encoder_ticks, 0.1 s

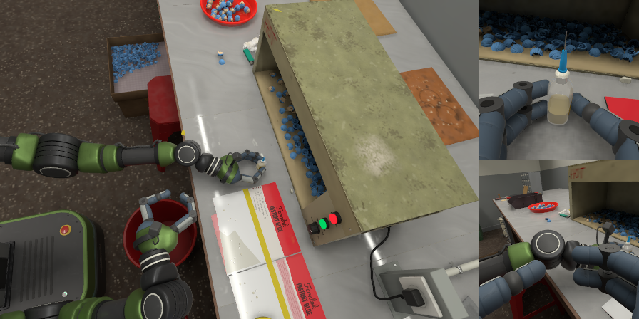R joints 3 41 85 93 -104 40, 705 -21 174, 50 86 -12, 87 -50 0, 23, tips 0 -21 129, 12 20 130, -12 20 130. L joints -9 56 39 57 -34 42, 967 64 27, 95 7 -31, 7 -100 -1, 16, tips 0 17 144, 12 -16 147, -12 -16 147. Torso joints 297. Camera 745 -229 793, 19 38 -90, 96 -25 10
2079,2514,3020,3109,869,2507,23,0,-21,129,12,20,130,-12,20,130,1950,2680,2494,2695,1663,2528,16,0,17,144,12,-16,147,-12,-16,147,297

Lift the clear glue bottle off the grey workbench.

2074,2517,3013,3105,873,2502,23,0,-21,129,12,20,130,-12,20,130,1950,2678,2513,2674,1653,2554,1,0,-9,131,12,6,137,-12,6,137,297
